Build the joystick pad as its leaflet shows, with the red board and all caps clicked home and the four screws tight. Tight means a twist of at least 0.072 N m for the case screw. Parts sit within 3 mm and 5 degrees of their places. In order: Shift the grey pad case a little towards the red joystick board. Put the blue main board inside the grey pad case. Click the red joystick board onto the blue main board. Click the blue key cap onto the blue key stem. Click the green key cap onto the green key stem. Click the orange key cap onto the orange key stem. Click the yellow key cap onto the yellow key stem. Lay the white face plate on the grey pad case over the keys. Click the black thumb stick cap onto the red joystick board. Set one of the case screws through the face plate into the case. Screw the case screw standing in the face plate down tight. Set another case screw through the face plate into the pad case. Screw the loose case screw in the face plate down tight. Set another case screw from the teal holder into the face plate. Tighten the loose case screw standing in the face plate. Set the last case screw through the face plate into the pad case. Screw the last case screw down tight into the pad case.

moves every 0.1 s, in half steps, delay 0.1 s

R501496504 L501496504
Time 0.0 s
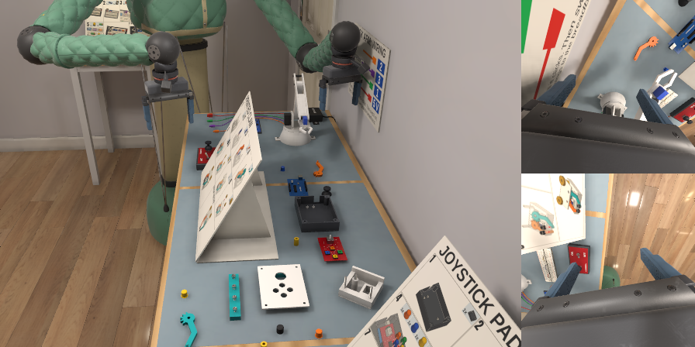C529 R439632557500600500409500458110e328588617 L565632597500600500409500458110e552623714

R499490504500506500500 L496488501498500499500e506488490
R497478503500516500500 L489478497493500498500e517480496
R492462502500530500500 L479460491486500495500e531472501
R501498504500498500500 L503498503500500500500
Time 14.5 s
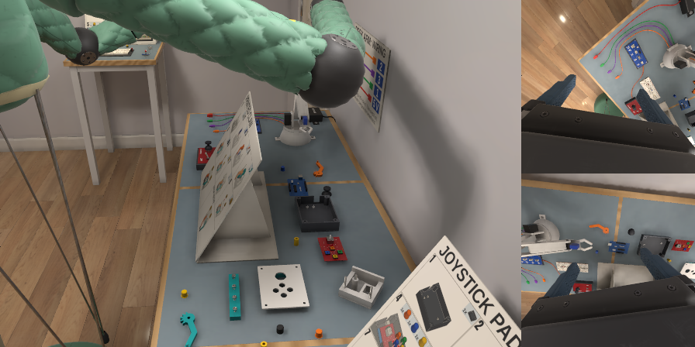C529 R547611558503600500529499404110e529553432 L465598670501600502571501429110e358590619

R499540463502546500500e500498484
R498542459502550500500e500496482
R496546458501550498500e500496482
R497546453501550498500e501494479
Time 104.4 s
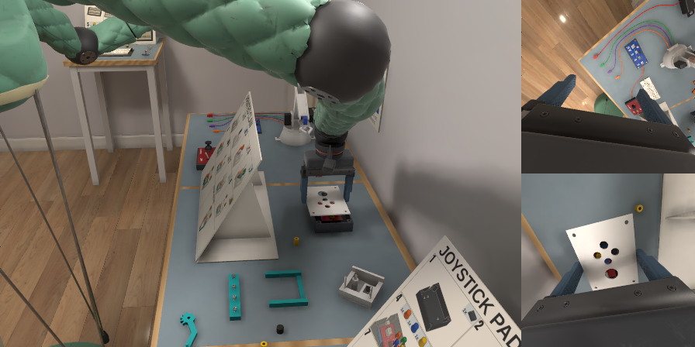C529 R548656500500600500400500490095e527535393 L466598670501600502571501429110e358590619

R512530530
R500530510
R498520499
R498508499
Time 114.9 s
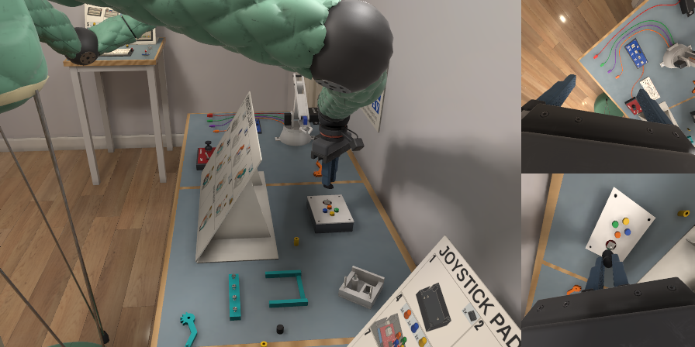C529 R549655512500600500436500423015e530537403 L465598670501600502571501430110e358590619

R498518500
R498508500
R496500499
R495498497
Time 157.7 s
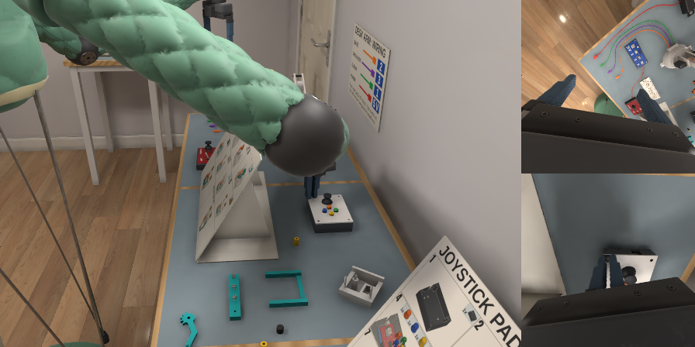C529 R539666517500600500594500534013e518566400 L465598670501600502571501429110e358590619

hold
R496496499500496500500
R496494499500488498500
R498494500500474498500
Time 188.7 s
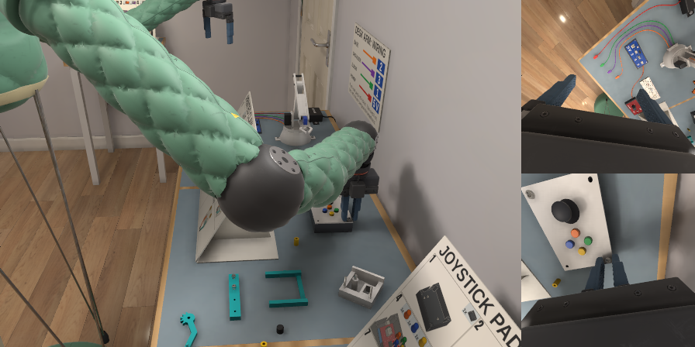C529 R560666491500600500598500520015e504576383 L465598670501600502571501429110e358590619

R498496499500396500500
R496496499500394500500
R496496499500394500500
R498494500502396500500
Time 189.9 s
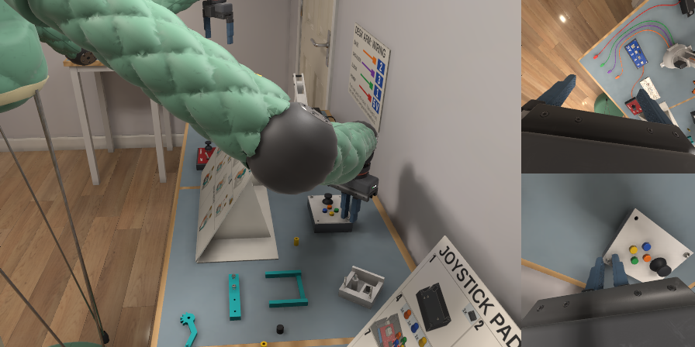C529 R560666491500600500409500542015e513561383 L465598670501600502571501429110e358590619

R498496499500394500500
R498496500500394500500
R496496501500396500500
R496494501500396500500
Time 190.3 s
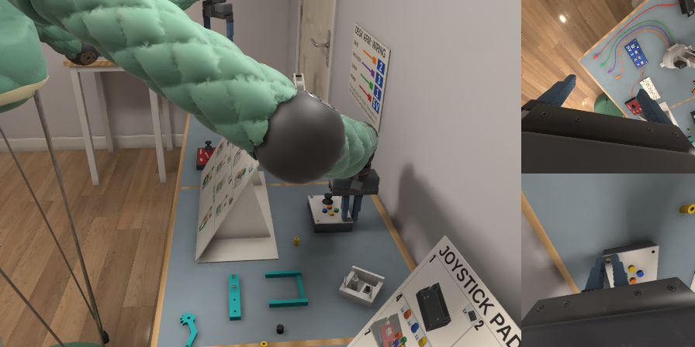C529 R560666491500600500404500472015e515558384 L465598670501600502571501429110e358590619

R498496499500392500500
R498496499500394500500
R498496499500396500500
R498496500500394500500
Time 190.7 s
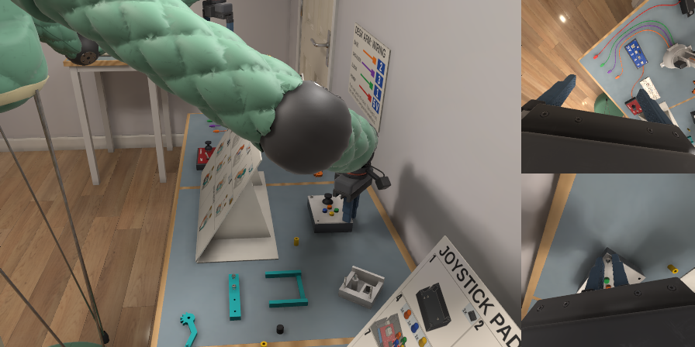C529 R560666491500600500455500411015e517555385 L465598670501600502571501429110e358590619

R498496500500394500500
R498496499500394500500
R498496499500394500500
R496496501500402500500
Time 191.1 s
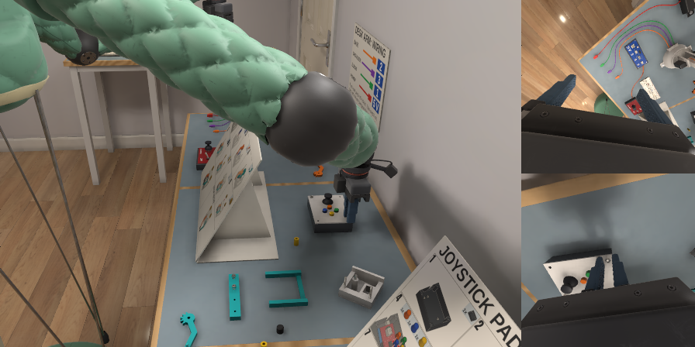C529 R560666491500600500533500406015e518553385 L465598670501600502571501429110e358590619

R496496501500440500500
R498496500500480500500
hold
R496496499
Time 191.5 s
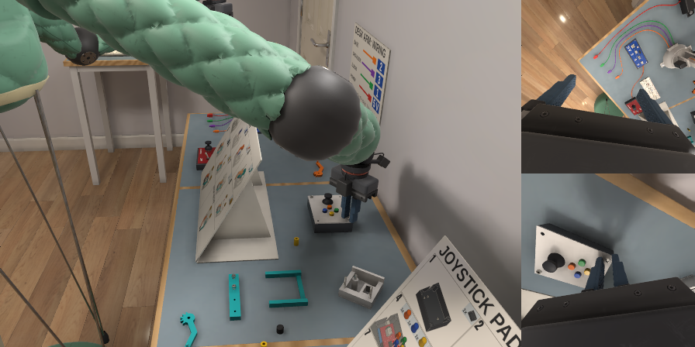C529 R560666491500600500566500424015e519552386 L465598670501600502571501429110e358590619

R496496499500500500485
hold
hold
hold
R498496500500502498500
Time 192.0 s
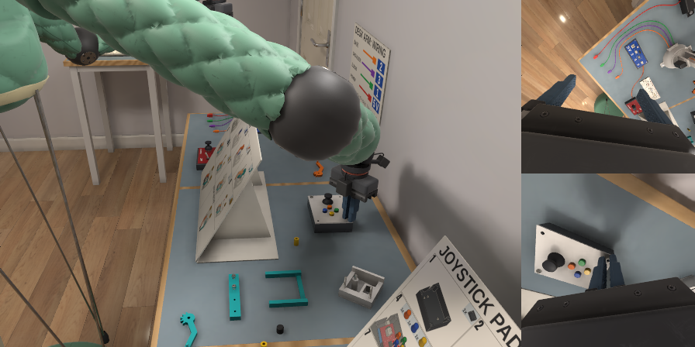C529 R560666491500600500566500425007e519552386 L465598670501600502571501429110e358590619

R498496500500512498500
R498496499500528500500
R498496499502560500500
R498496499500590500500
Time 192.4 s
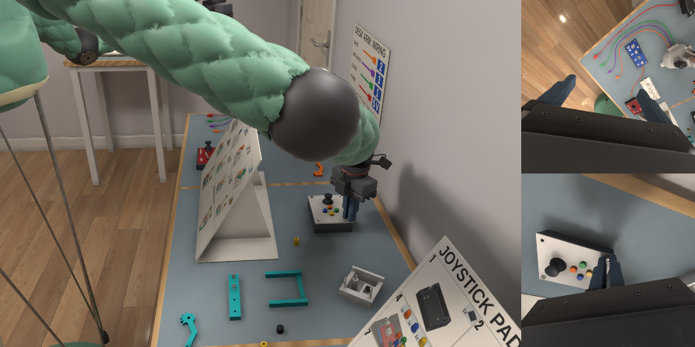C529 R560666491500600500545500411007e518553385 L465598670501600501571501429110e358590619

R498496499500604500500
R496496501500606500500e498520515
R496496501500606500500
R498496500500604500500
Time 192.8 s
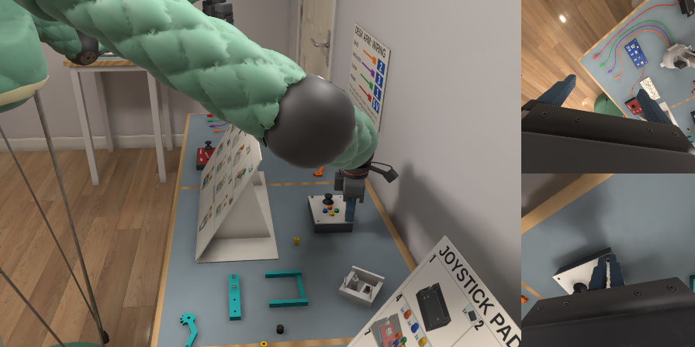C529 R560666491500600500467500406007e517555385 L465598670501600502571501429110e358590619

R498496500500606500500
R498496499500608500500
R498496499500608498500
R498496499500604498500
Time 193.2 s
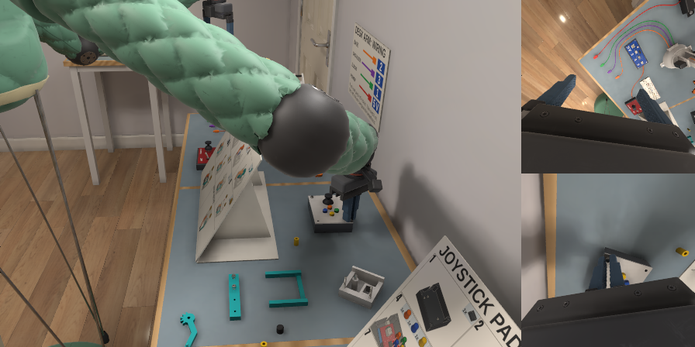C529 R560666491500600500409500459007e515558384 L465598670501600501571501429110e358590619

R496496501500606500500
R496496501500606500500
R496496501500606500500
R498498500500608500500
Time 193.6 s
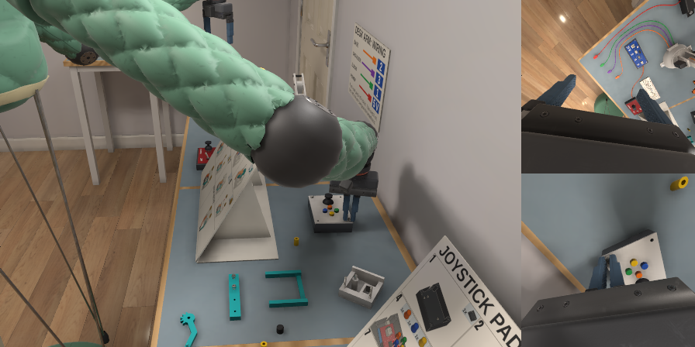C529 R560666491500600500408500539007e513562383 L465598670501600502571501429110e358590619

R498496500500606500500
R498496500500606498500
R498496500500606498500
R496496499500606500500e493524512
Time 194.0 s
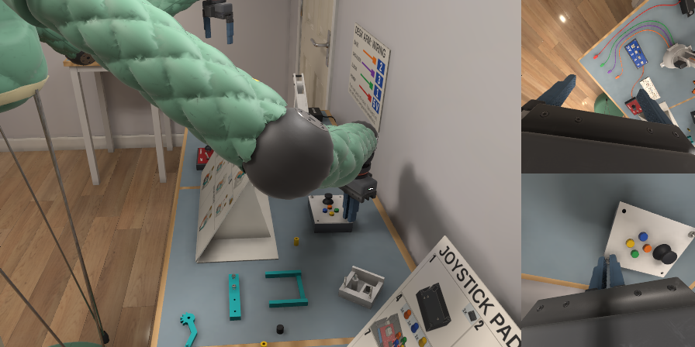C529 R560666491500600500474500597007e510566383 L465598670501600501571501429110e358590619

R496496499500608500500
R498496500500608500500
R498496500500606500500
R496498499500606500500
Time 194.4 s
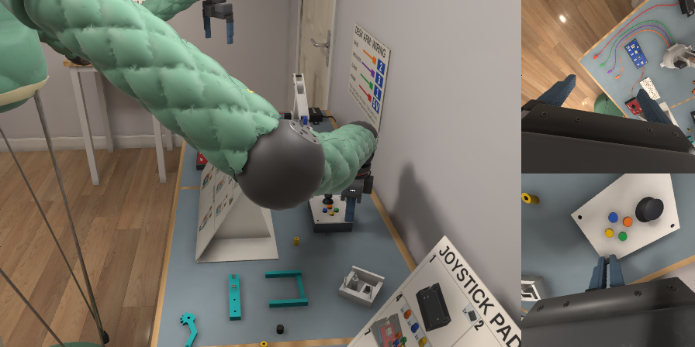C529 R560666491500600500543500590007e508570382 L465598670501600502571501429110e358590619

R496496499500608498500
R496496501500606500500
R498496500500604500500
R498496500500598500500
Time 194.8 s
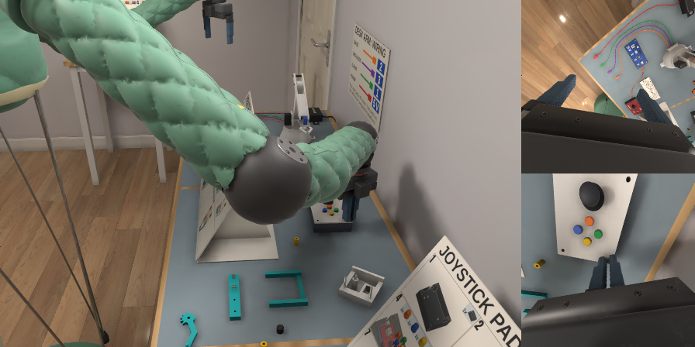C529 R560666491500600500596500529007e504576382 L465598670501600501571501429110e358590619

R498496500500560500500
R498496499
hold
hold
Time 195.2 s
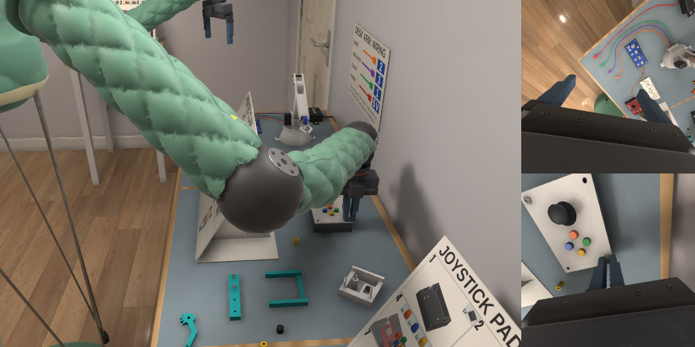C529 R560666491500600500600500503007e502578382 L465598670501600502571501429110e358590619

R498496499500500500510
R498496499500500500508
hold
hold
R498496500500494498500
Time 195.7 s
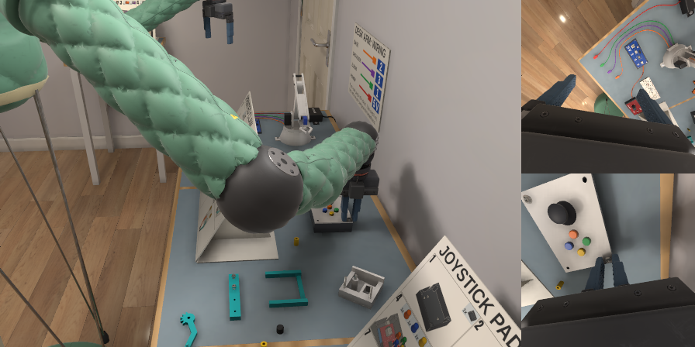C529 R560666491500600500600500503015e502578382 L465598670501600502571501429110e358590619

R498496500500484498500
R496496501500458500500
R496496501500424500500
R498496499500402500500
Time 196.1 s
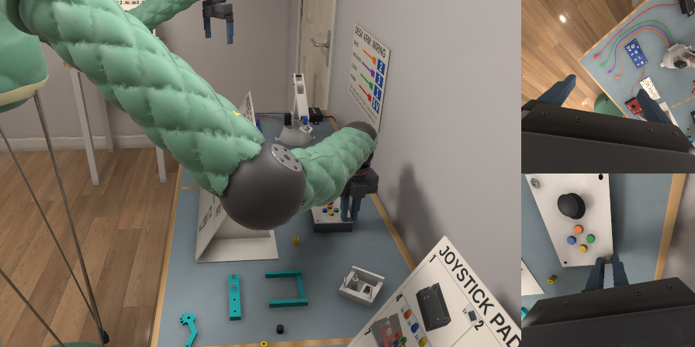C529 R560666491500600500594500535015e504575382 L465598670501600502571501429110e358590619

R498496499500394500500
R498496500500392500500
R498496499500392500500
R498496499500394500500
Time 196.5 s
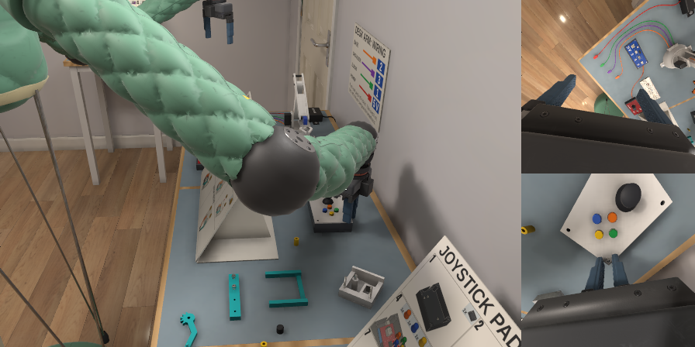C529 R560666491500600500538500592015e508570383 L465598670501600502571501429110e358590619

R498496500500394500500
R498494500502394500500
R498494500502394500500
R496496499500392500500
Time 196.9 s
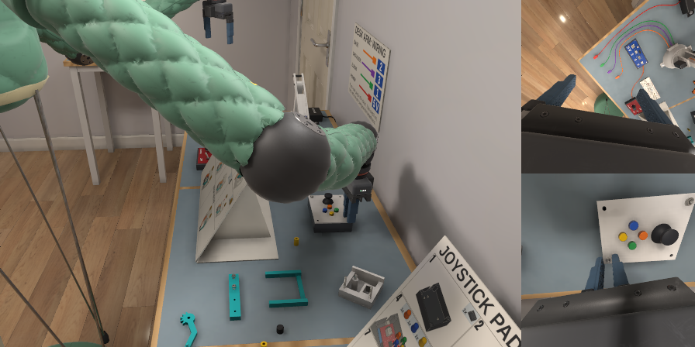C529 R560666491500600500459500591015e511565383 L465598670501600502571501429110e358590619

R496496501500392500500
R498496499500392500500
R498496499500394500500
R498496499500392500500
